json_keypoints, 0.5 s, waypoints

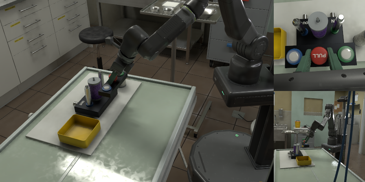R 693 157 160, 46 -21 -87, -41 -91 0, 35. Camera 633 1154 783, -3 -82 -57, -100 6 -4
{"arm": {"points": [638.3, 181.4, 263.9, 704.1, 181.8, 159.9, 681.7, 131.7, 160.0]}}

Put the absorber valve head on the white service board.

{"arm": {"points": [638.6, 180.3, 160.8, 696.6, 165.3, 56.3, 688.4, 147.1, 56.3]}}
